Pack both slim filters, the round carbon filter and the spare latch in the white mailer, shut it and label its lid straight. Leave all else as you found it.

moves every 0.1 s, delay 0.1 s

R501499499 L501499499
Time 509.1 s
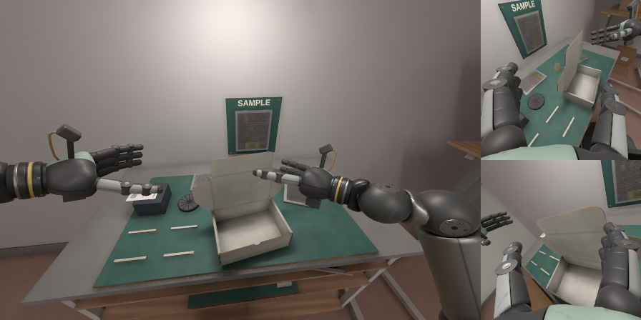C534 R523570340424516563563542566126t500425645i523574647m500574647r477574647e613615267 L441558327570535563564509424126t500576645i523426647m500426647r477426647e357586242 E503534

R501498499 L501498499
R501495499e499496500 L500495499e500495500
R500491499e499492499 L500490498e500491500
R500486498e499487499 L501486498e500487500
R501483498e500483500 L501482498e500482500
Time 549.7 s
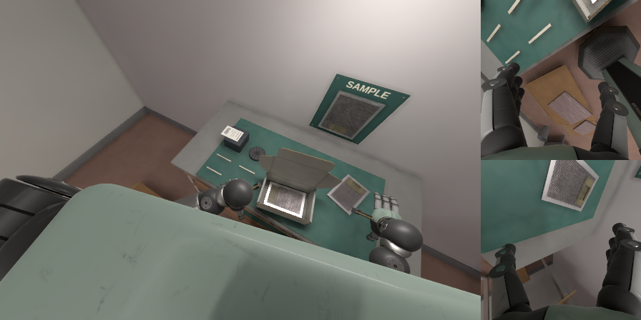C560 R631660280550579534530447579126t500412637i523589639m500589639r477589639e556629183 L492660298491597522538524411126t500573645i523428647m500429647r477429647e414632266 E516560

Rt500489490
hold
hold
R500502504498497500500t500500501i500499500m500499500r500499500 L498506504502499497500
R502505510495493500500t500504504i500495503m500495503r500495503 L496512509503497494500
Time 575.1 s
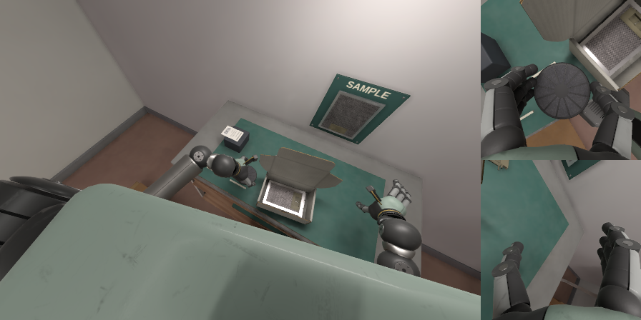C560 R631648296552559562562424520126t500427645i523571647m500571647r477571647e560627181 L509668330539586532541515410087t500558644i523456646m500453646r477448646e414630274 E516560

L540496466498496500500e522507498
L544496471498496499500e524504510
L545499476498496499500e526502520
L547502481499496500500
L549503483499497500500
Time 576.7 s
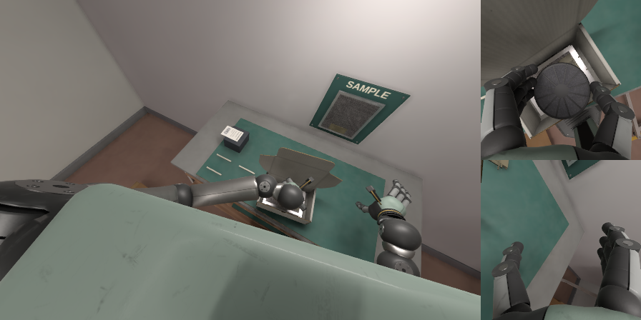C560 R631648296552559562562424520126t500427645i523571647m500571647r477571647e560627181 L556671308536587533553510416087t500558644i523456646m500453646r477448646e448630289 E516560

hold
L498499499500499500500
hold
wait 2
L500506502
L501513506
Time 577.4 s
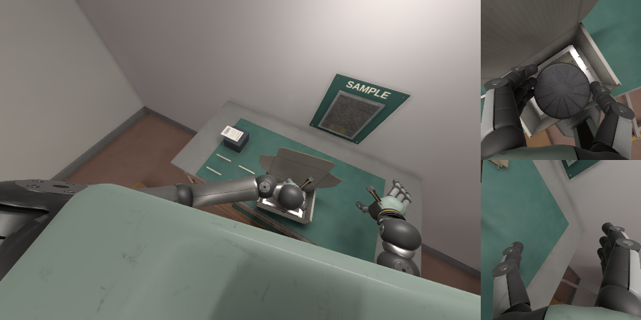C560 R631648296552559562562424520126t500427645i523571647m500571647r477571647e560627181 L556671307535587533554510416087t500558644i523456646m500453646r477448646e448630289 E516560

L502520509
L503524510
L503526510
L503524509
L502521506
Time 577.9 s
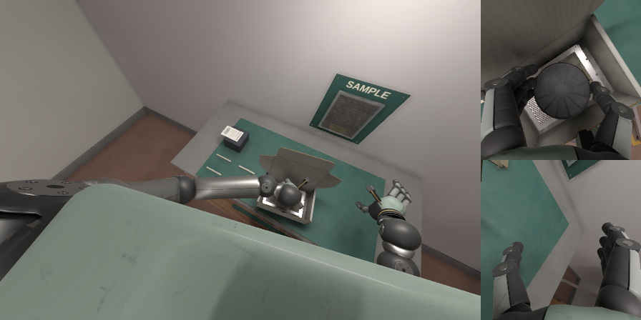C560 R631648296552559562562424520126t500427645i523571647m500571647r477571647e560627181 L558684313535588533554510416087t500558644i523456646m500453646r477448646e449627295 E516560

L501517503
L499514501
L499510501
L498505500
hold
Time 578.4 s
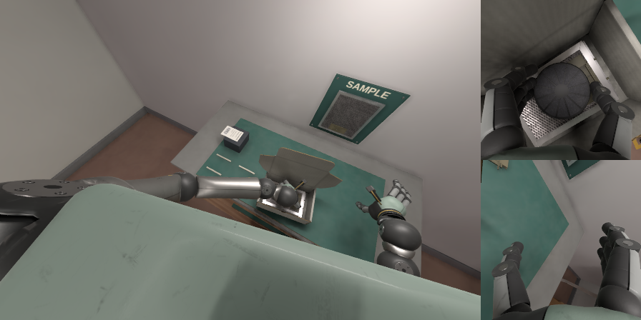C560 R631648296552559562562424520126t500427645i523571647m500571647r477571647e560627181 L559692315535588533554510416087t500558644i523456646m500453646r477448646e450626297 E516560

hold
L499499499
Lt500498500r500503500
Lt500499500r500501500
L499498499t500501500m500499500r500499500
Li500499500
L499498499t500501500i500498500m500498500r500499500
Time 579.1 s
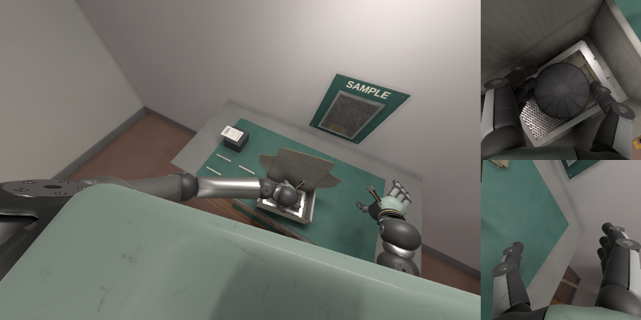C560 R631648296552559562562424520126t500427645i523571647m500571647r477571647e560627181 L559692315535588533554510416088t500558644i523456646m500453646r477447646e450626297 E516560

Lt500501500m500498500r500499500
Lt500502500i500495500m500495500r500497500
Lt500504500i500489500m500491500r500494500
Lt500506500i500486500m500489500r500492500
Lt500504500i500488500m500491500
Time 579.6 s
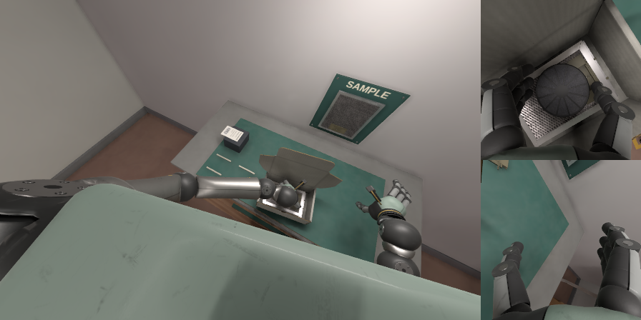C560 R631648296552559562562424520126t500427645i523571647m500571647r477571647e560627181 L559692315535588533554510416097t500561644i523448647m500446647r477443646e450626297 E516560

Lt500501500r500497500
hold
hold
R500498499 L499498500
R506495495500501498500 L499494500i500497500
R514490491499503497500 L499490500
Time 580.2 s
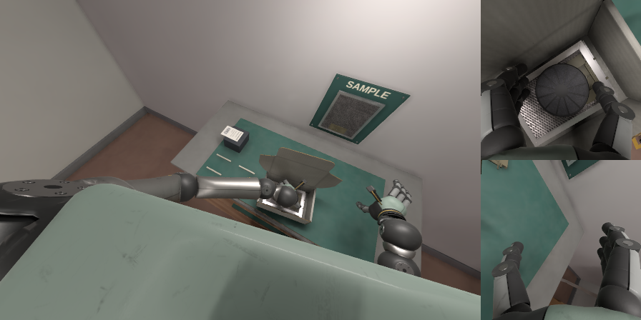C560 R631648296552559562562424520126t500427645i523571647m500571647r477571647e560627181 L559691314535588533554510416106t500563644i523440647m500439647r477439646e450626297 E516560

R524485485498505496500 L499487500
R533480481497507494500 L499484500
R537478478498507493500 L499477498
R538477477499507492500 L498471495t500500501
R537478477500506491500 L495468488i500500499
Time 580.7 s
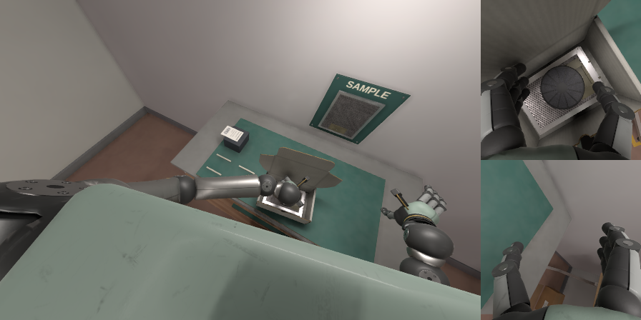C560 R646639288563556555557419517126t500427645i523571647m500571647r477571647e565626180 L559684314535587533554510416106t500563644i523438647m500439647r477439646e449627295 E516560

R534479479501505491500 L491469481i500501500
R526483484501504493500 L491477479
R516488489501503495500 L493486483
R508493494e503498498 L495493490
Re503498498
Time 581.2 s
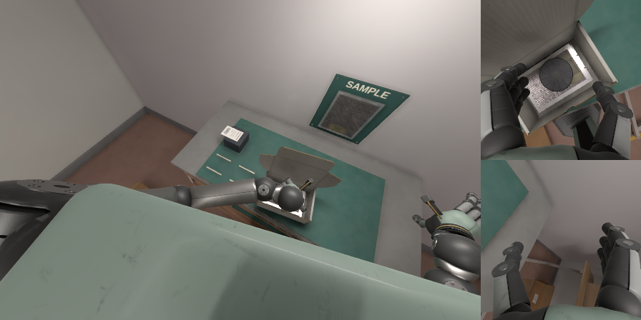C560 R662629278574545549546412511126t500427645i523571647m500571647r477571647e569625178 L555670306535587533554510416106t500563645i523439647m500439647r477439646e447631288 E516560

hold
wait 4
R498498499
hold
hold
hold
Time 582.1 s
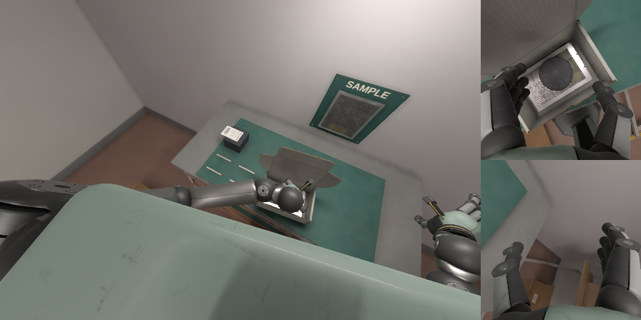C560 R662629278574545549546412511126t500427645i523571647m500571647r477571647e569624177 L555670305535587533554510416106t500563645i523439647m500439647r477439646e447631287 E516560

B499499503
B496498513
B492495528
B488492542
B485490554
B482489563
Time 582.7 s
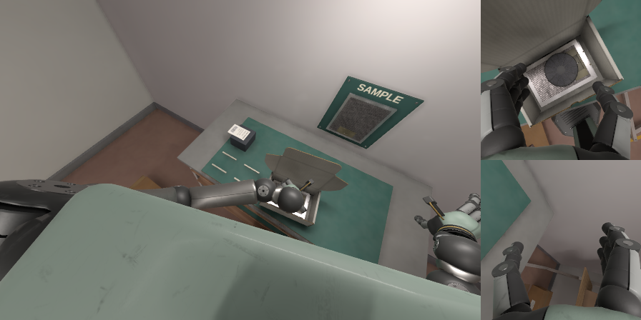C560 R662629278574545549546412511126t500427645i523571647m500571647r477571647e569624176 L555670305535588533554510416106t500563645i523439647m500439647r477439646e447631287 E516560

B481487569
B480486572
B480486573
B481487568
B483488563
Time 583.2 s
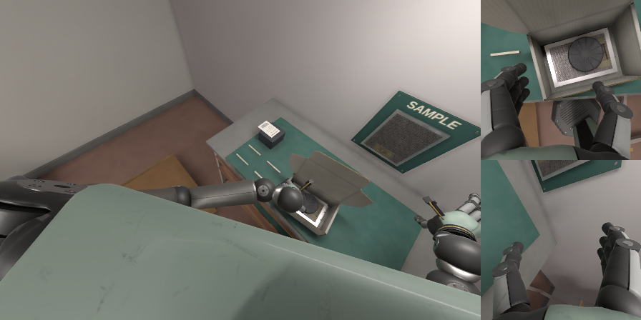C560 R663629278574545549546412511126t500427645i523571647m500571647r477571647e569624177 L555670305535587533554510416106t500563645i523439647m500439647r477439646e447631287 E516560

B485490554
B489493542
R498499500500500499500 B492495529
B496497514
hold
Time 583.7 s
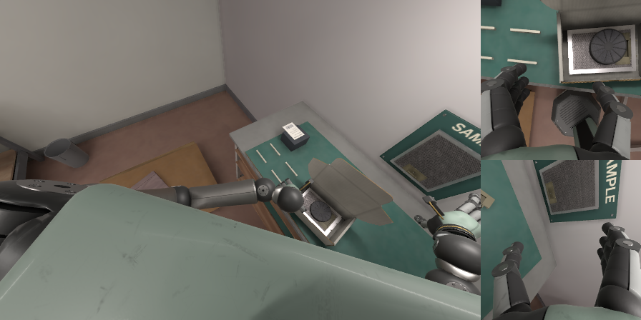C560 R662629278575545549546412511126t500427645i523571647m500571647r477571647e569624178 L555670306535587533554510416106t500563645i523439647m500439647r477439646e447631288 E516560

hold
hold
hold
hold
hold
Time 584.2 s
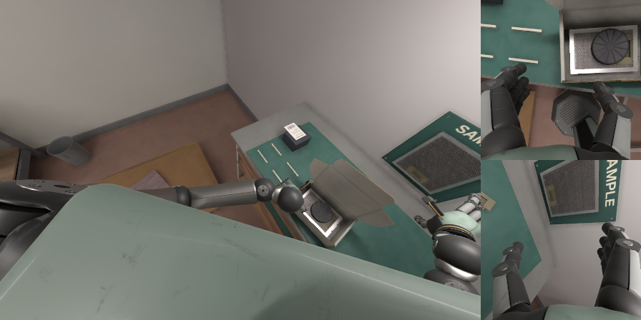C560 R662629278575545549546412511126t500427645i523571647m500571647r477571647e569624177 L555670305535588533554510416106t500563645i523439647m500439647r477439646e447631287 E516560

Ri500503499r500503499
Rt500499500i500511495m500501500r500511495
Rt500498500i500521490m500502500r500517492
Rt500498500i500523488m500502500r500521489
Rt500498500i500520488m500502500r500522486
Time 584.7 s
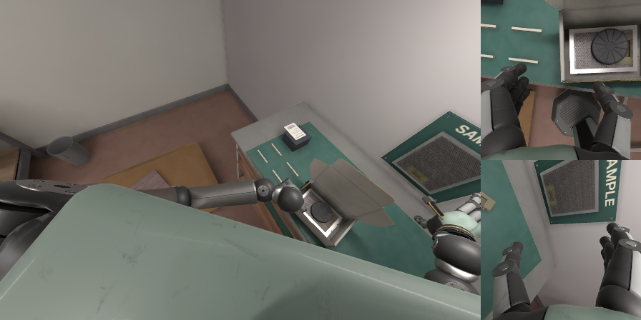C560 R662629278575545549546412511126t500426645i523581643m500572647r477580643e569624177 L555670305535587533554510416106t500563645i523439647m500439647r477439646e447631287 E516560

Ri500513490m500501500r500516489
Ri500507494
hold
Rt500501500m500499500
R501502504498499501500t500505500m500495500 L495499504501502500500
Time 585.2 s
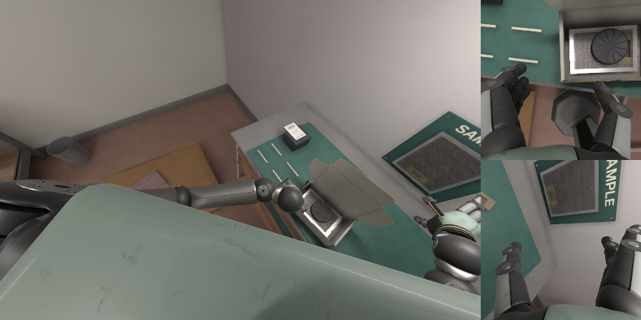C560 R662629278575545549546412511126t500424645i523600632m500574647r477602629e569624177 L555670305535587533554510416106t500563645i523439647m500439647r477439646e447631287 E516560

R505507510495498503500t500508500m500492500 L489498510503504500500
R509513518492497505500t500510500m500490500 L482498519505507500500
R511519524489496506500t500511500m500490500 L476496527506510501500
R510523526487494507500t500509500m500490500e533506536 L471495532507512501500
R508525525486493508500t500508500m500490500e527508543 L469495533508513501500e467488517
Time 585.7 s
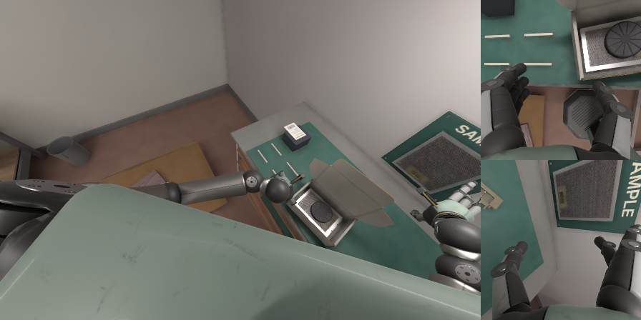C560 R667637287568557546552418526107t500436645i523600632m500561647r477602629e580626185 L547669315539585535542518411106t500563645i523439647m500439647r477439646e438630290 E516560

R504525521486492509500t500506500m500489500e518510547 L469494533509513502500e467484520
R500525519487491509500t500506500m500489500 L471494531508512502500e469484518
R497526517487491509500t500506500m500489498 L476495524507509501500
R495526515487491509500t500507500m500489494 L484496517505506501500
R494526513488490509500t500508499m500495498 L491497509
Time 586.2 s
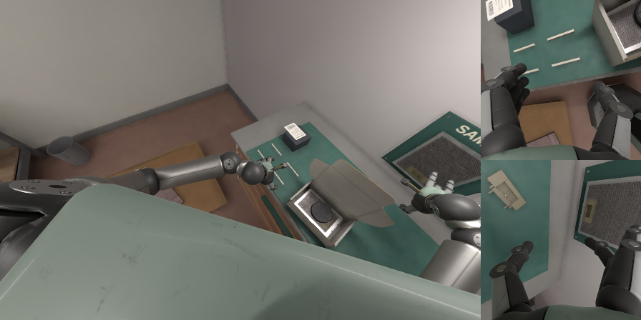C560 R668653297550578537558438553082t500445646i523600631m500545646r477602629e589630208 L532666331544581539523532408106t500563645i523439647m500439647r477439646e421622299 E516560

R493525512488490509500t500509499m500497496e508498542 L496498502501501500500
R492525512488490509500t500509496e510495541
R493523511488491509500t500506496m500499499e510492540
R492523511488491510500t500502501i500501499m500492498r500498502e507491540
R491521510488490510500t500501498i500502498m500500499r500501500e505490537
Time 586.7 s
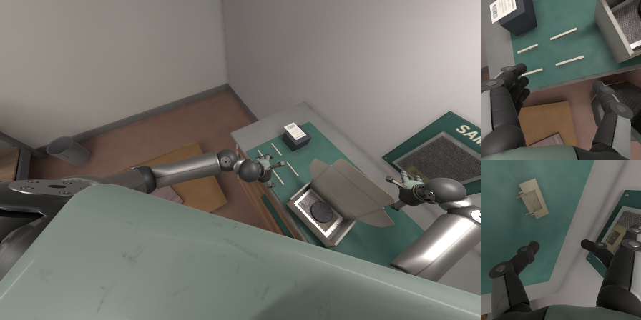C560 R665668304529592525556463574066t500456642i523600631m500540641r477602629e593629230 L531666332544581539521533408106t500563645i523439647m500439647r477439646e418620300 E516560

R490520509489490510500t500503499m500499500e505489533
R490519508489491510500t500509498i500501499m500494500r500498502e508488529
R490519507489491509500t500502497i500503497m500502500r500499500e511487523 L499499499
R491517507489491509500i500504496r500501499
R492513504491493508500i500504496
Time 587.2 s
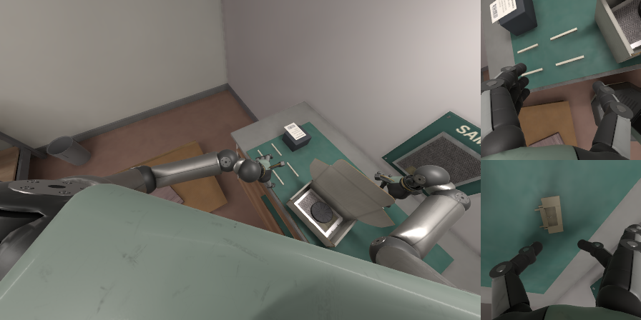C560 R660679308509599510547487588056t500461641i523599633m500534641r477601631e597623247 L531666332544581539521533408106t500563645i523439647m500439647r477439646e419620300 E516560

R494508502494495505500r500504496
R496504500497498502500r500503497
hold
R498498499500500500500r500502498
hold
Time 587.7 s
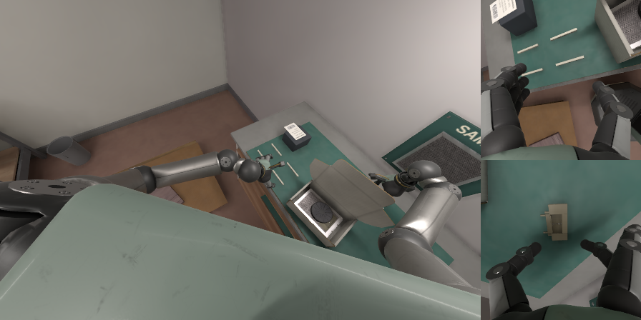C560 R657684310500600500540500592062t500459639i523598633m500539641r477600631e601618252 L531666332544581539521533408106t500563645i523439647m500439647r477439646e418620299 E516560

hold
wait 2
R500498499
hold
hold
R496507499
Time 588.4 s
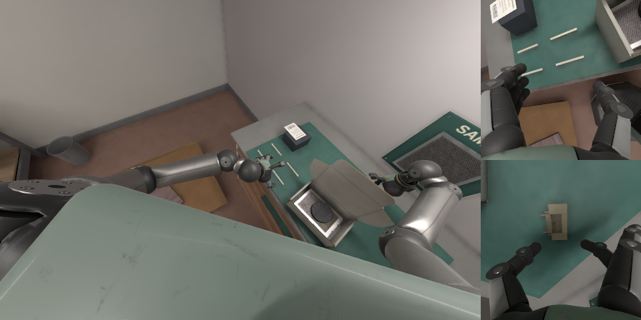C560 R658684310500600500540500592062t500459639i523598633m500539641r477600632e602618252 L531666332544581539521533408106t500563645i523439647m500439647r477439646e418620300 E516560

R494516498500501500500
R493524496
R493527496501502500500
R494526496
R496521497
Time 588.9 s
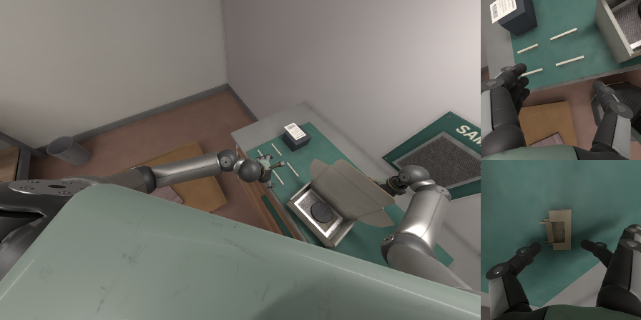C560 R656694309500600500542500591062t500459639i523598633m500539641r477600632e602619248 L531666332544581539521533408106t500563645i523439647m500439647r477439646e418620300 E516560

R497516498500500500500
R498511499
R499508500
R499507498
R498507498m500502501
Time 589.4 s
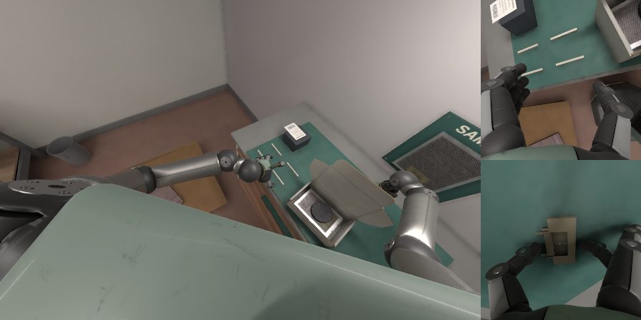C560 R655702309500600500542500591061t500459639i523598633m500537640r477600632e604618247 L531666332544581539521533408106t500563645i523439647m500439647r477439646e419620300 E516560

Rm500503501
hold
R498507498m500503502
Rt500503498m500500498
R499505498t500506493m500496494
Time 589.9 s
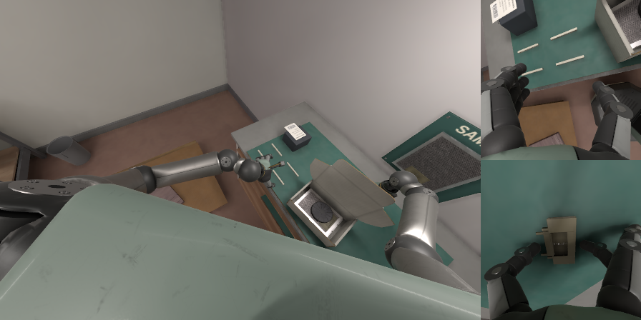C560 R656702309500600500542500591062t500458638i523598633m500538639r477600632e605618248 L532666333544581539521533408106t500563645i523439647m500439647r477439646e419620300 E516560

R499504498m500496493
Rm500494494
R499501499t500504497m500495497
R498500499m500495498
Rt500502498m500496499
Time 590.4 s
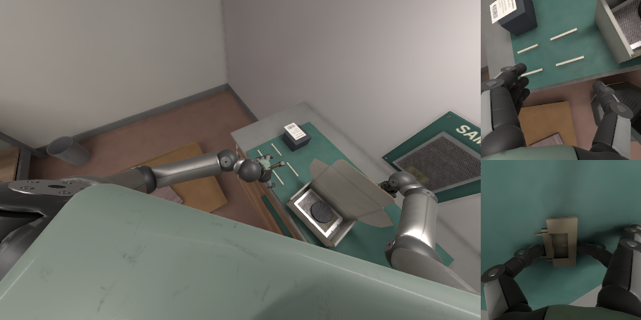C560 R655704309500600500542500591049t500465631i523599633m500531631r477600632e604618247 L531666332544581539521533408106t500563645i523439647m500439647r477439646e418620300 E516560

Rt500502499m500496500
Rt500503499m500495500
Rt500504500m500495500
Rt500500502i500504497m500498499
Rt500502501i500501499m500495497r500499500
R499495500i500497502r500496503
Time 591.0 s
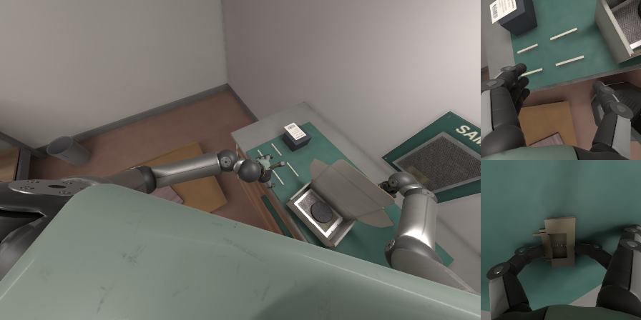C560 R655704309500600500542500591043t500467629i523599632m500527631r477600632e604618247 L531666332544581539521533408106t500563645i523439647m500439647r477439646e419620300 E516560

R499491499t500504498i500494505m500495498r500495504
R499487500i500494505m500496500r500497503
R499484499i500494505r500499501
R500476499501501499500i500496503
R502469496501503498500r500499501
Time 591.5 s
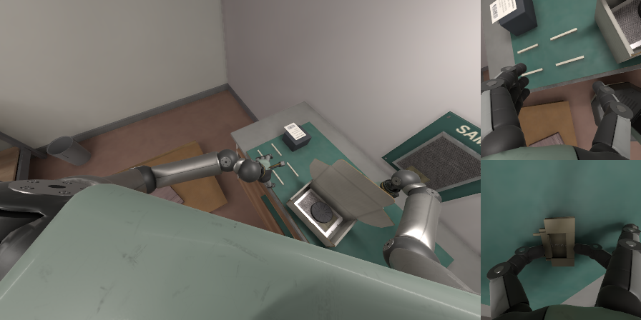C560 R655700309500600500542500591042t500467630i523595636m500526630r477592638e603619247 L531666332544581539521533408106t500563645i523439647m500439647r477439646e418620300 E516560

R507468490503508496500t500504499m500494498
R512471483504512494500t500504500m500495499
R511480482504512495500t500502501i500512490m500500501r500511491
R506490490t500504501m500498502
Rt500505500m500497501
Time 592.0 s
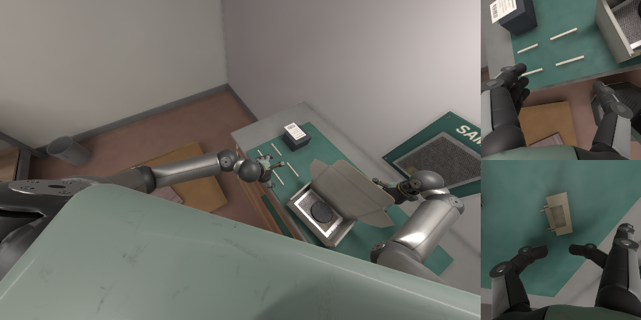C560 R660685303508600505555491583030t500472628i523592638m500519629r477593637e596624244 L531666332544581539521533408106t500563645i523439647m500439647r477439646e419620300 E516560

R499499500t500506500m500496501
Rt500505500m500495500
Rt500505500m500495500
Rt500504500m500495500
Rt500504500m500495500
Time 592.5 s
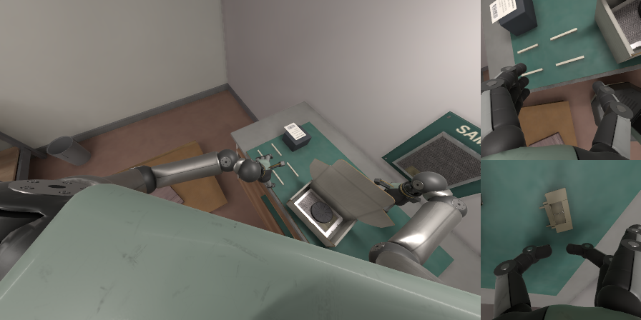C560 R660684302508600505556491582021t500477629i523600632m500516631r477602629e596624244 L531666332544581539521533408106t500563645i523439647m500439647r477439646e418620299 E516560

Rt500504500m500495500
Rt500505500m500495500
Rt500505499m500495500
Rt500505499m500495500
Rt500505499
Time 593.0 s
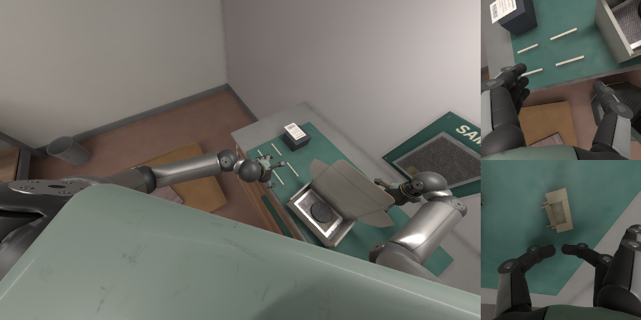C560 R660684302508600505556491582006t500484630i523600632m500508631r477603629e596624244 L531666332544581539521533408106t500563645i523439647m500439647r477439646e419620300 E516560

R499498499t500501500i500504497m500506500
R502497500501496500500t500497500m500511500
R504497502501492500500t500492500i500502498m500513500
R500498506499489502500t500489501m500513500
R492500509497488505500t500488501m500512500
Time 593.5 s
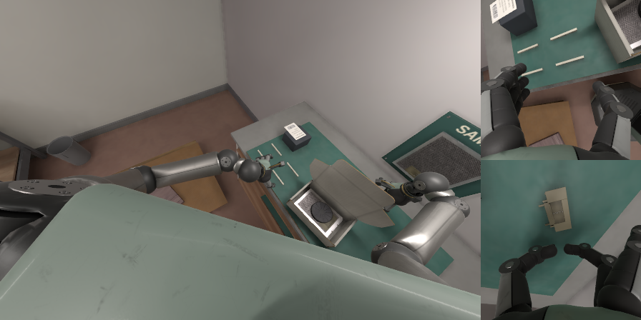C560 R661684303508599507551490585012t500484629i523603629m500514631r477603629e598623244 L531666332544581539521533408106t500563645i523439647m500439647r477439646e419620300 E516560

R486499512495491505500t500488501m500512500
R484498513495495503500t500487502m500512501
R489497508497497501500t500487505m500512506
R495498502t500489507m500510508
hold
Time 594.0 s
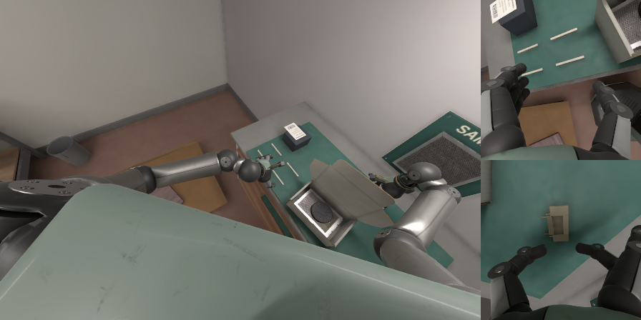C560 R656684308501600500539500592046t500467631i523602629m500532633r477603629e599619251 L531666332544581539521533408106t500563645i523439647m500439647r477439646e418620299 E516560

hold
hold
hold
R497506499500501500500
R495515498
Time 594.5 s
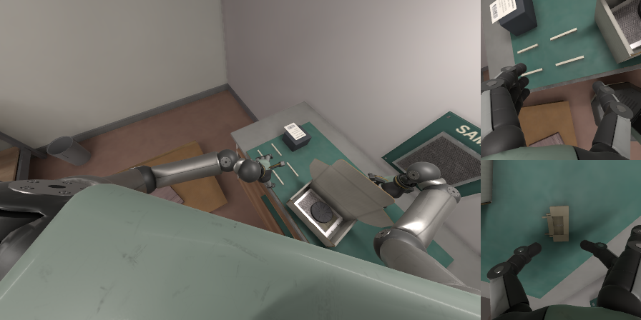C560 R656684308500600500539500592060t500460638i523602629m500538639r477603629e599619252 L531666332544581539521533408106t500563645i523439647m500439647r477439646e418620300 E516560

R494523497500501500500
R495527496500501500500
R496525497500501500500
R497519498
R497514499
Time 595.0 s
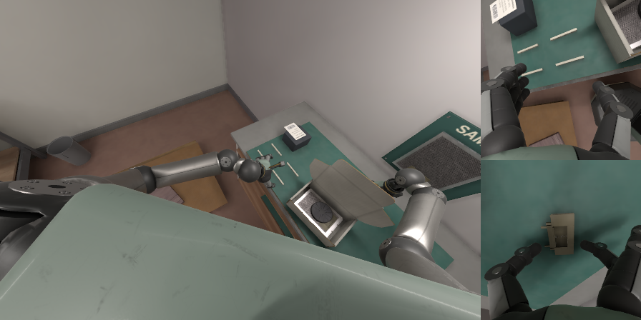C560 R654697308500600499540501592060t500460637i523602629m500538639r477603629e601620246 L531666332544581539521533408106t500563645i523439647m500439647r477439646e418620300 E516560

R497510500
R498507499
R499505499
hold
R499502498m500501501
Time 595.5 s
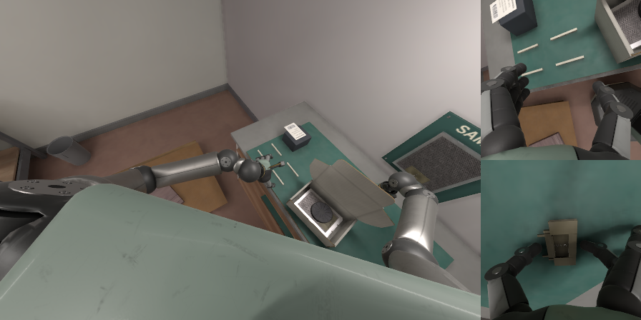C560 R654702308501600500540500591059t500460637i523602629m500537638r477603629e603620245 L531666332544581539521533408106t500563645i523439647m500439647r477439646e419620300 E516560

hold
Rm500502501
Rt500502498m500499498
Rt500505493m500496493
R500503499m500495493
R500503500t500504495m500495495
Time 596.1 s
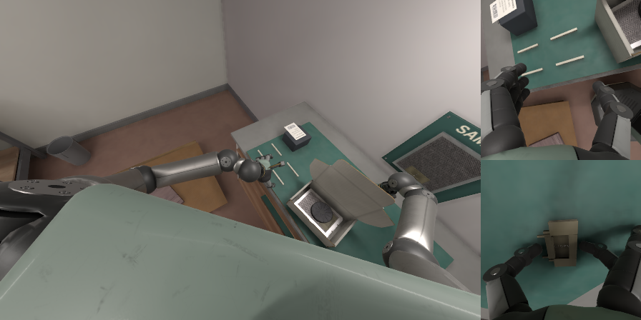C560 R654703308501600500540500591057t500462635i523602629m500536636r477603629e603620245 L531666332544581539521533408106t500563645i523439647m500439647r477439646e419620300 E516560

R499501500500501500500t500502497m500495498
Rm500495499
Rt500502499
Rt500503500m500495500
Rt500501502m500499500
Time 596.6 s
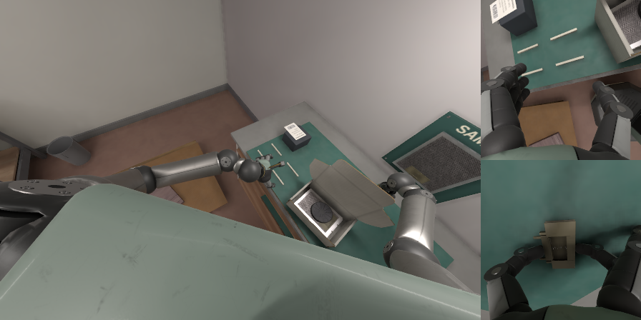C560 R654704308500600500541500591044t500466628i523602629m500528631r477603629e603619246 L531666332544581539521533408106t500563645i523439647m500439647r477439646e419620300 E516560

Ri500499501m500497499r500499501
Rt500502501i500494505m500495498r500496503
R499499499r500493506
R499495499t500504499i500494505m500495499r500494505
R499491499t500504498i500494505r500494505
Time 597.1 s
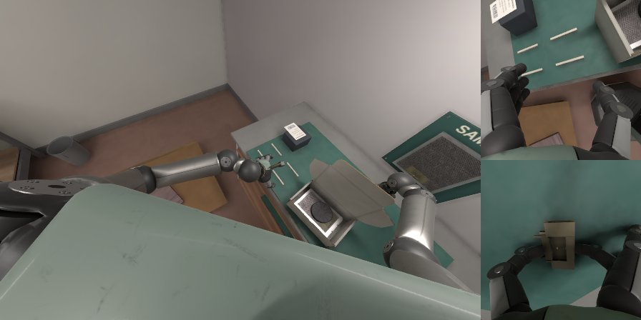C560 R654704308500600500541500591042t500466630i523599632m500526630r477599633e603619246 L531666332544581539521533408106t500563645i523439647m500439647r477439646e419620300 E516560

R499487499i500494505r500494505
R499483499i500493505
R500475499501501500500i500496503
R502468497502503499500
R508468490503508496500i500499501
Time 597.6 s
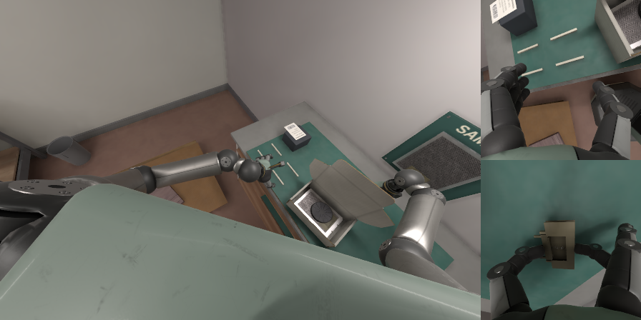C560 R654694307500600501542499591042t500467630i523591639m500526630r477592638e601620246 L531666332544581539521533408106t500563645i523439647m500439647r477439646e418620300 E516560

R513472483504512493500i500500499
R515477478505515492500
R515481477505516493500
R514483477505516493500
R513482477506516493500
